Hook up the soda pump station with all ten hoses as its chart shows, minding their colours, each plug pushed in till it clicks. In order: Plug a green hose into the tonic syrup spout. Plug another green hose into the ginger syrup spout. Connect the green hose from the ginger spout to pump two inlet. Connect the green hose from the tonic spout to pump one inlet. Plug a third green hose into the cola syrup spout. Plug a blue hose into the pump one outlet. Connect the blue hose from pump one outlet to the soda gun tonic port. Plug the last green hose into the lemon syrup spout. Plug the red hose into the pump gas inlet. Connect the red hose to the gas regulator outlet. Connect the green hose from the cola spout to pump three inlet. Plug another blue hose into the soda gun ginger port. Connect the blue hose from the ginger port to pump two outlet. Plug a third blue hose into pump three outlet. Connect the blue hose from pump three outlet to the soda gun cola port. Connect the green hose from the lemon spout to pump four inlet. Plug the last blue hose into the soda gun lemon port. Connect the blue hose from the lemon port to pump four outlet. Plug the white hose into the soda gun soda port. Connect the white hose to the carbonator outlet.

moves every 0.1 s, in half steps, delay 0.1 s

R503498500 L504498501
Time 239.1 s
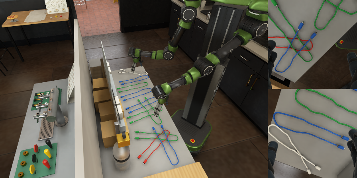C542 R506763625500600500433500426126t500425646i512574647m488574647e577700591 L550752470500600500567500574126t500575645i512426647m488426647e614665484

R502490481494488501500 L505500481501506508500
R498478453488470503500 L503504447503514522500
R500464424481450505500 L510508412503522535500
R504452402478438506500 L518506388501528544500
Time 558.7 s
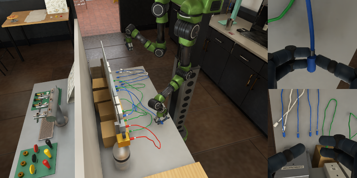C542 R486721647505598483543483411023t500480629i512519630m488519631e561703610 L551784466500600492598502520007t500512627i512489629m488487630e597701520

L458380495489554511500
L448384493487556513500
L446382491486558512500
L455378493487560507500
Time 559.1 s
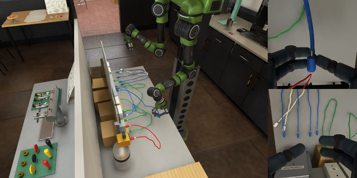C542 R486721647505598483543483411023t500480629i512519630m488519631e561703610 L543762465489598486599509486007t500512627i512489629m488487630e604699521

L465376496485562503500
L481374505486566499500
L487380517485570496500
L469402527489570494500
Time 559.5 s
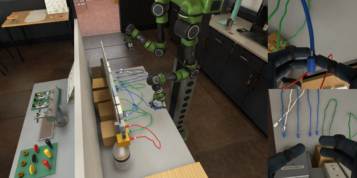C542 R486721647505598483543483411023t500480629i512519630m488519631e561703610 L537740466483597484585507448007t500512627i512489629m488487630e610698519

L444432533493566492500
L410464532496558492500
L387486529499550492500
L374496526502544491500
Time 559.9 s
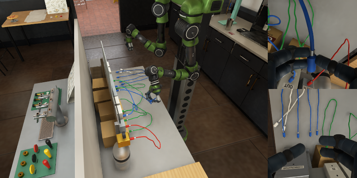C542 R486721647505598483543483411023t500480629i512519630m488519631e561703610 L527731470482597487563501422007t500512627i512489629m488487630e607699514

L370498524504540488500
L372504525507538485500
L377514522509536482500
L399546516508538483500
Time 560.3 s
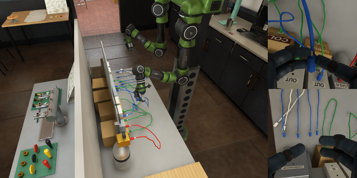C542 R486721647505598483543483411023t500480629i512519630m488519631e561703610 L503732475488599493542499409007t500512627i512489629m488487630e587703507

L421576507507538488500
L440578499505530494500
L448558493502518497500
L456532489
